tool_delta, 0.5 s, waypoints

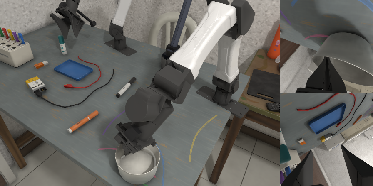R -310 452 964, -20 58 -79, 81 -36 -47, 75. L -28 528 383, -58 79 -22, 66 29 -70, 2. Camera 576, 1 63 77, 100 -1 0

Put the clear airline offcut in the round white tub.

R500500500 L496502510501501500516
